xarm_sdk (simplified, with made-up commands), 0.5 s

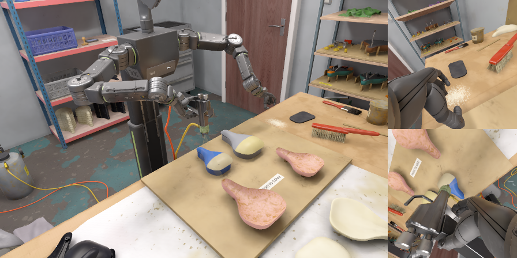R 502 -143 360, 10 99 -13, -7 -13 -99, 60, tips 12 4 105, 21 79 106, 4 76 106, -9 36 47, -18 35 43. L 550 431 137, 39 -1 -92, -9 -100 -2, 31, tips 12 -9 91, 13 -69 92, 5 -36 62, -8 -34 56, -18 -33 50. Base. Camera 1195 -832 831, -62 60 -51, 72 69 -6
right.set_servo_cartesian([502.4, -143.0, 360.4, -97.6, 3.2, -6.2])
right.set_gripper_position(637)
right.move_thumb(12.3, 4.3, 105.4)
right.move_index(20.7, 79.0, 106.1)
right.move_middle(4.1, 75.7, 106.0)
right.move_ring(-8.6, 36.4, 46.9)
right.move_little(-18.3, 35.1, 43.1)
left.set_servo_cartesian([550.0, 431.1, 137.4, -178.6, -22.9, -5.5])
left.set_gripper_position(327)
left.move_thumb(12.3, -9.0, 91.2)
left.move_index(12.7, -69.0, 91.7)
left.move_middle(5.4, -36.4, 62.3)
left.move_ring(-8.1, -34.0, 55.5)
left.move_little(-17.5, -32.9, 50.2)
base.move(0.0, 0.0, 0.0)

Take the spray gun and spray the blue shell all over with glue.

right.set_servo_cartesian([476.9, -116.6, 360.8, -97.6, 3.3, -6.1])
right.set_gripper_position(480)
right.move_thumb(15.3, 37.3, 100.4)
right.move_index(17.7, 57.0, 106.1)
right.move_middle(5.1, 58.7, 104.0)
right.move_ring(-8.7, 36.6, 46.8)
right.move_little(-18.0, 35.2, 43.1)
left.set_servo_cartesian([549.7, 431.0, 137.1, -178.6, -22.9, -5.5])
left.set_gripper_position(331)
left.move_thumb(12.4, -8.4, 91.2)
left.move_index(12.7, -69.5, 91.6)
left.move_middle(5.3, -36.7, 62.6)
left.move_ring(-8.2, -34.0, 55.0)
left.move_little(-17.8, -33.2, 49.8)
base.move(-0.1, -0.2, 0.0)
